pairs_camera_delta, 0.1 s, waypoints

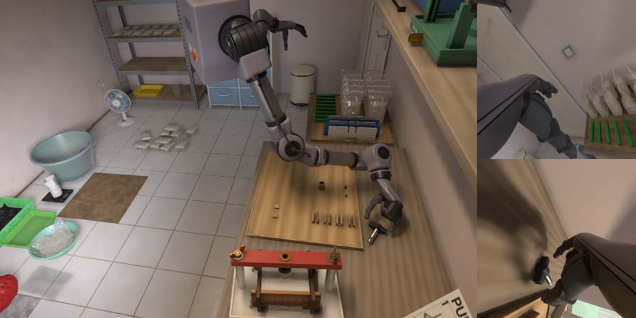R 464 207 1035, -47 88 5, 71 41 -58, 44, tips 15 7 124, 24 88 125, 5 44 74, -11 40 66, -27 38 59. L 292 -603 1615, 48 61 63, -82 56 8, 96, tips 15 12 123, 26 -105 124, 5 -106 125, -16 -106 122, -40 -102 103. Base. Camera 872, -8 -79 -61

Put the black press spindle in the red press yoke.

R: position x=+2 y=+11 z=+8 rotation rx=+0.2 ry=+1.4 rz=-1.1 grip=-10 thumb thumb_x=+0 thumb_y=+1 thumb_z=+0 index index_x=+0 index_y=-3 index_z=+0 middle middle_x=+0 middle_y=-1 middle_z=+0 ring ring_x=+0 ring_y=+0 ring_z=-1 little little_x=+0 little_y=+0 little_z=+1 | L: position x=+0 y=+0 z=+0 rotation rx=-0.4 ry=-0.4 rz=+0.6 thumb thumb_x=+0 thumb_y=+0 thumb_z=+0 | base forward=+0 left=+0 turn_left=+0.0
